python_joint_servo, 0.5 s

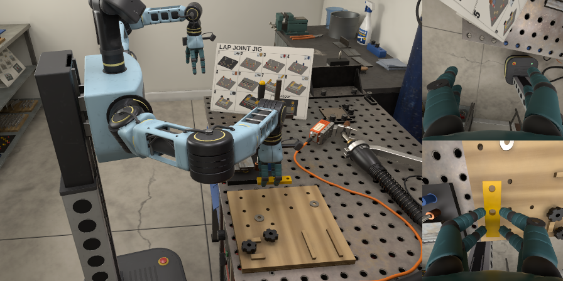R joints 114 64 -115 115 -85 81 -27, 441 -267 96, 4 -1 -100, -26 -97 0, 20, tips 19 -18 129, 19 18 129, -19 18 129, -19 -18 130. L joints 3 106 9 109 -71 96 -69, 387 417 207, 0 0 -100, 0 -100 0, 112, tips 19 66 131, 19 -66 131, -19 -66 131, -19 66 131. Torso joints 670. Base. Camera 47 -1071 777, 22 82 -53, 96 -27 -1
right.servo_j([1.981, 1.110, -2.014, 2.000, -1.479, 1.413, -0.465])
right.gripper.move(0.020)
right.move_thumb(0.019, -0.018, 0.129)
right.move_index(0.019, 0.018, 0.129)
right.move_middle(-0.019, 0.018, 0.129)
right.move_ring(-0.019, -0.018, 0.130)
left.servo_j([0.054, 1.843, 0.157, 1.902, -1.243, 1.676, -1.208])
left.gripper.move(0.112)
left.move_thumb(0.019, 0.066, 0.131)
left.move_index(0.019, -0.066, 0.131)
left.move_middle(-0.019, -0.066, 0.131)
left.move_ring(-0.019, 0.066, 0.131)
torso.move(0.670)
base.move(0.000, 0.000, 0.000)

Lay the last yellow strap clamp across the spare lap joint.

right.servo_j([1.925, 0.703, -1.927, 1.867, -1.353, 1.374, -0.281])
right.gripper.move(0.005)
right.move_thumb(0.019, -0.005, 0.125)
right.move_index(0.019, -0.002, 0.121)
right.move_middle(-0.019, -0.003, 0.120)
right.move_ring(-0.019, 0.002, 0.121)
left.servo_j([0.059, 1.837, 0.152, 1.905, -1.247, 1.677, -1.207])
torso.move(0.672)
